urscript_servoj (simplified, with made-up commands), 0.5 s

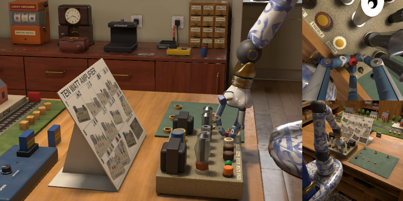R joints -13 4 2 145 -2 21 77, 352 73 79, 17 4 -98, 49 -87 5, 15, tips 0 -15 145, 14 8 147, -12 8 146. Torso joints 510. Base. Camera 341 1435 594, 17 -94 -30, -98 -18 0
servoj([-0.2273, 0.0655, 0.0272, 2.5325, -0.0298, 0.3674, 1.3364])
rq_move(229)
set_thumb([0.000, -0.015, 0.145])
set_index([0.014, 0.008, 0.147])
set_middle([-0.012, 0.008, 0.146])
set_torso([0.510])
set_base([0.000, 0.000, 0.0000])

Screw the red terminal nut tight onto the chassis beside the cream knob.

servoj([-0.3316, 0.0711, -0.0792, 2.5332, 0.0001, 0.3582, 2.3688])
rq_move(253)
set_thumb([0.000, -0.014, 0.145])
set_index([0.013, 0.007, 0.146])
set_middle([-0.011, 0.007, 0.145])
set_base([0.000, 0.000, 0.0001])
